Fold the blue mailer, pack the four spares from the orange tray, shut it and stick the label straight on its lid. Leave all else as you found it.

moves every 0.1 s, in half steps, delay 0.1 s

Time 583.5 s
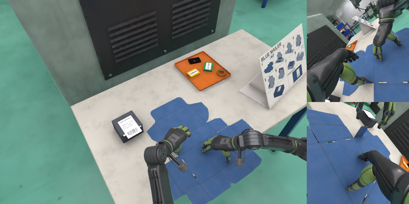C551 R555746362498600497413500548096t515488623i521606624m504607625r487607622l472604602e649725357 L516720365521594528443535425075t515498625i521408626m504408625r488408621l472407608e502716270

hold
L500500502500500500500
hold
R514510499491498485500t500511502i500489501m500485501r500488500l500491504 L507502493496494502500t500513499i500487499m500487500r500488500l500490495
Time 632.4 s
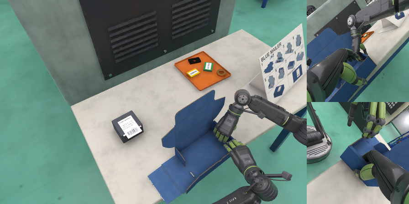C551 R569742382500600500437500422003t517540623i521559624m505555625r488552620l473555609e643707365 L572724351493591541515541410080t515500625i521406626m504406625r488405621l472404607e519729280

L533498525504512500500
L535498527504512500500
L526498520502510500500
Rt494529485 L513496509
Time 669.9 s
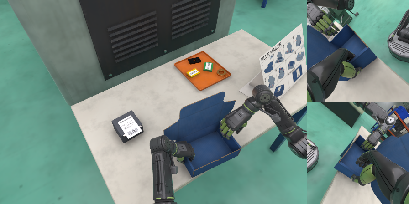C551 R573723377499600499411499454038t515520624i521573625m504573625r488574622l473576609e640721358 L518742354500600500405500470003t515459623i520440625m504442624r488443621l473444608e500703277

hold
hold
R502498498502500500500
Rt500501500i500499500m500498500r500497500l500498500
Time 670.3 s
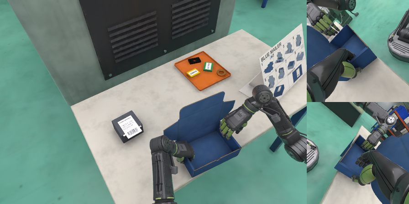C551 R573723377500600500411500454038t515520624i521573625m504573625r488574622l473576609e637722357 L518742354500600500405500470003t515459623i520440625m504442624r488443621l473444608e500703277

R500516500t500504500i500496500m500496500r500495500l500496500e510502503
R500540504500498500500m500496500r500495500l500496500e531504505
R501554506t500504500i500496500m500496500r500495500l500496500e543504508
R501556508t500503500i500497500m500496500r500495500l500495500e543500508
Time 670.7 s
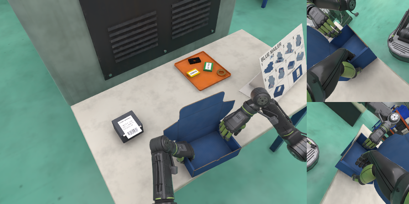C551 R573729377500600500412500453031t515524624i521570625m504569625r488569622l473572609e641723357 L518742354500600500405500470003t515459623i520440625m504442624r488443621l473444608e500703277

R501550506t500503500i500497500m500496500r500495500l500495500e530504503
R500540504500498500500t500503500i500497500m500496500r500495500l500495500
R500526500t500503500i500497500m500496500r500495500l500495500
Rt500503500i500497500m500496500r500495500l500494500
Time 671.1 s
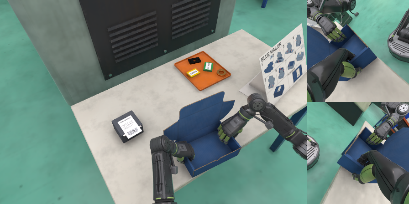C551 R573740379501600500412501452023t515527624i521566625m504564625r488563622l473566609e647724358 L518742354500600500405500470003t515459623i520440625m504442624r488443621l473444608e500703277

R502498500t500503500i500497500m500496500r500495500l500495500
Rt500498500i500502500m500496500r500495500l500494500
Rm500496500r500494500l500494500
Rm500495500r500494500l500494500
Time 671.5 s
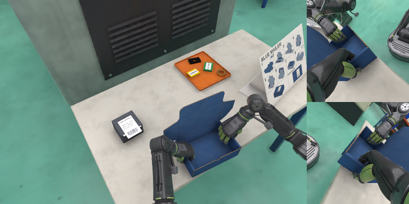C551 R573740379500600500412500452019t515528624i521565625m504559625r488557622l473559609e648724357 L518742354500600500405500470003t515459623i520440625m504442624r488443621l473444608e500703277

Rm500495500r500499500l500495500
Ri500501500m500495500r500500499
Rt500506499i500499500m500499499r500502499l500504500
Rt501518495i500492498m500497497
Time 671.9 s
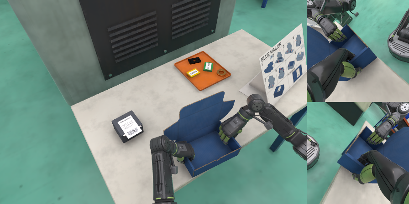C551 R573740379500600500412500452020t515526624i521567625m504556626r488556622l473554610e647724357 L518742354500600500405500470003t515459623i520440625m504442624r488443621l473444608e500703277

Rt503529490i499486496m501493496
Rt503530487i499484495m501491496r500498499 Lt505472486m500510495r500504498
Rt503524489m501489495r500496498
Rt503525488i500489496m500486494r501494498l500498500
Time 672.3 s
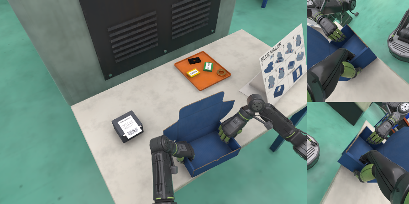C551 R573740379500600500412500452004t516539622i520558623m505557625r488557622l473559610e648724357 L518742354500600500405500470003t515460623i520441625m504442624r488443621l473444608e500703277

Ri500488496m500485494r501495498l500497500
R498496496t503526488l500497500
Rt503527487m501485493l500498500
hold
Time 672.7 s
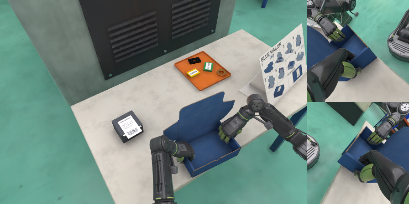C551 R572740379500600500412500452003t516538622i521557623m503555626r488555621l473556610e647724357 L518742354500600500405500470003t515460624i520441625m504442624r488444621l473444608e500703277

hold
R500496498 L502496500
R500488498e500490500 L502488500e500488502
R500474498e500476500 L502474498e500474500
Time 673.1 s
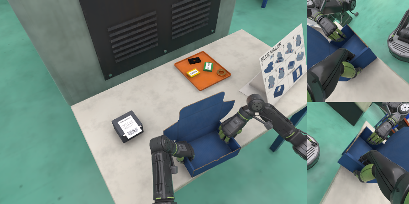C551 R572740379500600500412500452003t516537622i521557623m500555625r488555621l473555610e647724357 L518742354500600500405500470003t515460624i520441625m504442624r488444621l473444608e500703277

R500460498e500464500 L502460498e500462500
R502450498e498458500 L502450498e500456502
R502448498t503529486m505486493r500498499e498456502 L502446498e500454504
R500452500e498456500 L502450498e502458502
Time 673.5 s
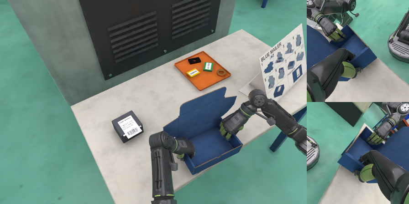C551 R572732379500600500412500452003t516537622i521557623m500555625r488555621l473555610e647717358 L518735354500600500405500470003t515460624i520441625m504442624r488444620l473444608e500696277

R500458498e498458498 L502458498e502460502
R500456498e498458500 L502456500e502458502
R502458498e500460500 L502458500e502460502
R502458498e500460500 L502458498e502460502
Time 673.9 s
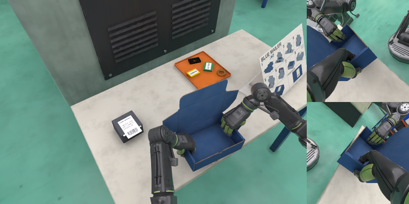C551 R572721379500600500412500452003t517538622i521557623m508555626r487555621l473555610e647708358 L518724354500600500405500470003t515460624i520441625m504442624r488444621l473444608e500687277

R502458498e498460500 L502458498e502460502
R500458498e498460500 L502458498e502460502
R500460498e498460500 L502458498e502460502
R500458498e498460500 L502458498e502460502
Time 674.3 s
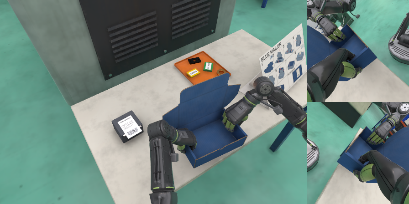C551 R572714379500600500412500452003t517538622i521557623m508555626r487555621l473555610e647700358 L518716354500600500405500470003t515460624i520441625m504442624r488444621l473444608e500678277

R502464498e498464498 L502464498e502462502
R502476498e500470496 L502476498e504470502
Rt500528486m496484491r501498500
hold
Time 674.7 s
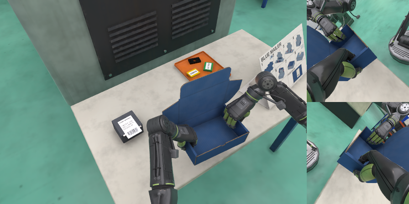C551 R572707379500600500412500452003t517538622i521557623m509555626r487555621l473555610e647692357 L518709354500600500405500470003t515460624i520441625m504442624r488444621l473444608e500671277

L502498498
hold
hold
B501500501
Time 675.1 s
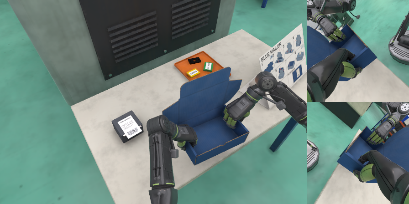C551 R572707379500600500412500452003t517537622i522556623m509555626r488555621l473555610e647692357 L518709354500600500405500470003t515460624i520441625m504442624r488444621l473444608e500670277

R500496498 B505500504
R500496498 B511499509
Rt501529486m496483490r500497499 B519499515
B527499520
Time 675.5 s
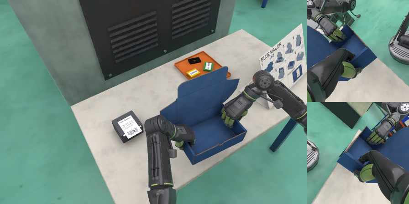C551 R569707380500600500413500450003t517537622i521556623m509555626r488555621l473555610e645692360 L515709355500600500405500468003t515460624i520441625m504442624r488444621l473444608e499670277

B533499525
Rm499484491 Lt504472486i500518493m501510495r500503499 B538499530
B543499534
B548499538
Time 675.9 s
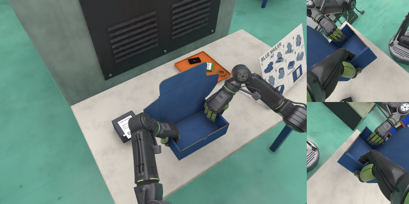C551 R551707390500600500417500444003t516537622i521556623m508555626r488555621l473555610e630691373 L499709360500600500408500461003t516460624i521441625m504442624r488444621l473444608e491670281

Rm496482490 B552500541
Lt503472486i498517493 B554500542
B555499542
Rm498483491 B555499543
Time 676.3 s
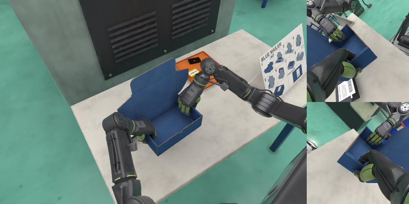C551 R527707398500600500424500435003t516537622i521556623m507555626r488555622l473555610e604691392 L478709363500600500413500451003t516460624i522441625m504442624r487444621l473444608e476670284

B554499543
B553500542
B550500539
Rt502529486m498482490 B546499536
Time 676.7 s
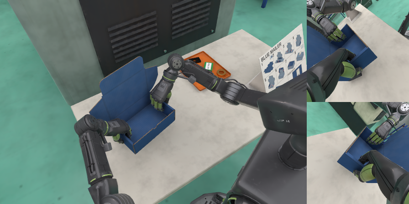C551 R493707406500600500434500425003t516537622i521556623m507555626r488555622l473555610e574692410 L450709365500600500421500439003t516460624i522441625m504442624r487444621l473444608e461670285

B542499533
B536499529
Rt503529486m501485492 B530499524
B524499518
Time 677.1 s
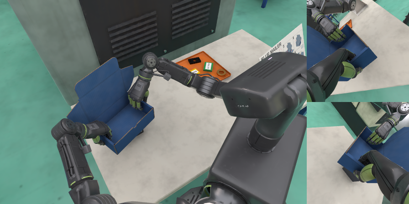C551 R470707409500600500441500419003t515537623i521556623m503555626r488555622l473555610e549692420 L431709363500600500427500432003t516460624i522441625m504442624r487444621l473444608e449670285

R504496498500502502500 B517499512
B509500507
hold
hold
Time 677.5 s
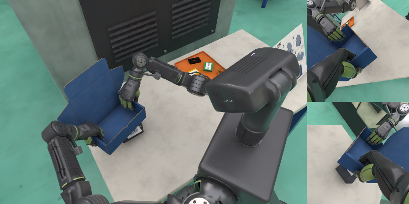C551 R461707409500600500444500417003t515537623i521556623m504555626r488555622l473555610e539692424 L424709363500600500429500429003t516460624i522441625m504442624r487444621l473444608e444670285

hold
hold
hold
hold
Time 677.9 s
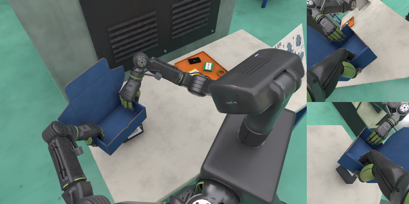C551 R462707409500600500444500417003t515537623i521556623m504555626r488555622l473555610e539692424 L425709362500600500429500429003t516460624i522441625m504442624r487444621l473444608e444670285

hold
hold
R543500506500506500500 L535500509500504500500
R582506516500510500500 L566504522500508500500
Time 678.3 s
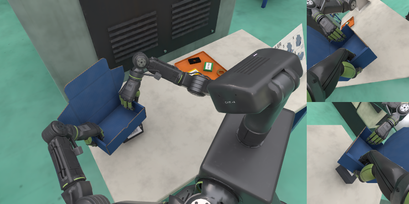C551 R462707409500600500444500417003t515537623i521556623m504555626r488555622l473555610e539692424 L425709362500600500429500429003t516460624i522441625m504442624r487444621l473444608e444670285

R599508523500510500500 L583506532500510500500
R599506523500510500500 L582504534500510500500
R598506521500512498500 L580504535500510500500
R598506521500512498500 L580504535500510500500
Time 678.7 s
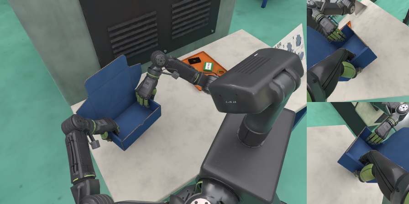C551 R480708413499600500438500421003t515538622i521557623m504555626r488555622l473555610e556697428 L440711369500600500425500434003t516460624i522441625m504442624r487444621l473444608e445674287

R596504521500512498500 L580504535500510500500
R594504521500512498500 L579506533500510500500e509506531
R596506521500512500500 L581506532502510500500
R598506519502512500500e603496488 L582504534502510500500
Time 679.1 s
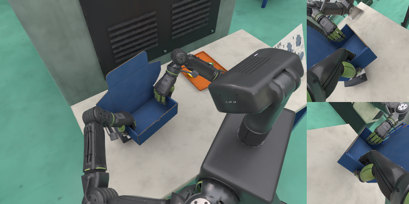C551 R503710418499600500431499427003t515538622i521557623m504555626r488555622l473555610e578699431 L459713378500600500419500441003t516460624i522441625m504442624r487444621l473444608e447677293

R596504519502512498500m501484491 L582504534500510500500
R594506519500510498500 L580506535500510500500i498518492m500511494r501504498
R592516519500510498500m500482489 L577514533500510500500
R586528516500510498500t502528486i499491496m496479487 L571526531500510500500
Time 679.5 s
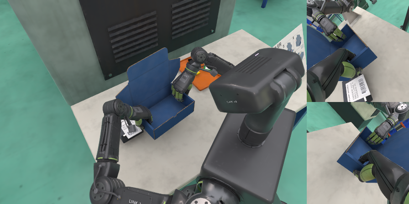C551 R523712423499600500426499433003t517537623i522556623m509555626r488555622l473555610e601697427 L476714386500600500415500447003t516460624i522441625m504442624r488444621l473444608e451679301

R567550512500508498500m498480487 L554550523502508500500
R545572508502506498500m501483490e539530442 L538572514502504500500
R520586504502504498500m501484491 L517588506
R504588502 L502592500
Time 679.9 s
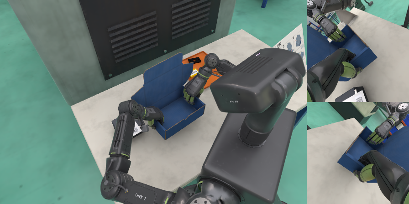C551 R536722425500600500423500436003t515537622i521557623m503555625r488555622l473555610e614701415 L487724391500600500412500452003t516460624i523441625m503443624r488444620l473444608e457684308

R500576500 L498578496
R502556498m497479487 L498558496
R502530498 L500530496
R502508498m498480488 L500510496
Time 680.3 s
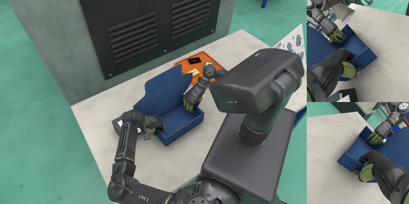C551 R536740426500600500423500437003t517538622i521557623m506555625r488555622l473555610e616705409 L487742391500600500412500452003t516460624i523441625m503443624r488444620l473444608e461692308

Rm501483490
Rm502484491 L498498498500500500500
Rm503486492
R500500500t502521491i500493497m503489495r500497499 Lt502479491i498514495m501507496r500502499
